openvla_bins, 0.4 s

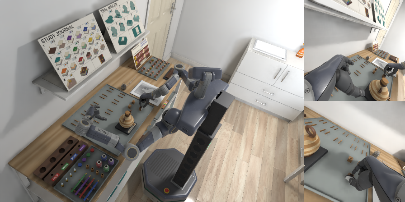R -76 36 1732, -28 78 56, -87 -46 20, 5, tips 15 32 124, 16 61 125, 6 44 74, -10 40 66, -22 39 60. L -321 77 1382, 49 14 86, 53 74 -41, 59, tips 15 3 124, 15 -97 126, 6 -44 74, -10 -41 66, -21 -40 59. Base. Camera 1321, 15 -69 -70

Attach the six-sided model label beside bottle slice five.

127 130 131 127 127 128 13 128 128 128 128 128 128 128 128 128 128 128 128 128 128 128 128 128 128 128 128 128 157 128 128 128 128 128 128 128 128 128 128 128 128 128 128 128 128 128 128
